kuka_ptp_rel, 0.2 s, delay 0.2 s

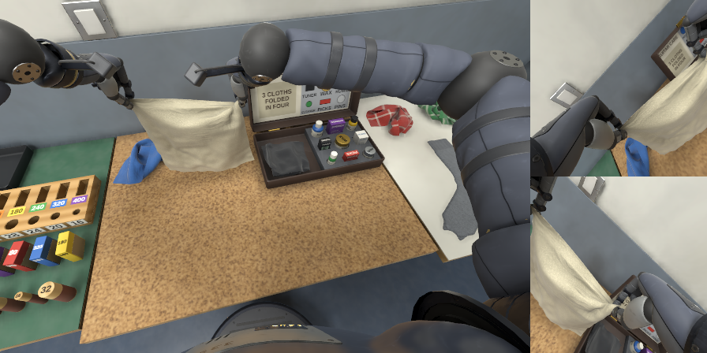R joints 89 27 -84 106 47 -79 69, 583 -17 284, 18 1 -98, 96 21 18, 0, tips 14 41 123, 17 52 124, 7 45 63, -10 43 56, -22 42 51. L joints 78 58 -65 112 59 -69 40, 586 226 307, 18 -2 -98, -96 24 -18, 0, tips 16 -40 125, 16 -53 126, 6 -45 63, -10 -43 56, -22 -42 51. Torso joints 747. Base. Head -8 55. Camera 122 -10 628, 57 -8 -82, -14 -99 0

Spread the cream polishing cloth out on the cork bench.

R: PTP_REL {A1 -1.87, A2 -0.49, A3 -0.93, A4 -1.93, A5 -1.75, A6 1.88, A7 -0.53}
L: PTP_REL {A1 -1.79, A2 -0.62, A3 -0.57, A4 -1.76, A5 -1.27, A6 2.20, A7 -0.61}
